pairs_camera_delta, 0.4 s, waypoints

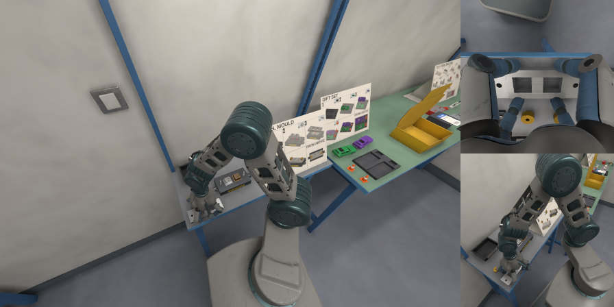R -112 252 775, 0 67 74, -94 -25 22, 78, tips 0 -49 157, 49 0 157, 0 48 157, -48 0 157. Base. Camera 760, 0 -67 -74

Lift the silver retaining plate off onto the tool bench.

position x=+0 y=+0 z=+0 rotation rx=+0.0 ry=+0.1 rz=+0.0 grip=+10 thumb thumb_x=+0 thumb_y=-4 thumb_z=+0 index index_x=+5 index_y=+0 index_z=+0 middle middle_x=+0 middle_y=+5 middle_z=+0 ring ring_x=-5 ring_y=+0 ring_z=+0 | base forward=+0 left=+0 turn_left=+0.0
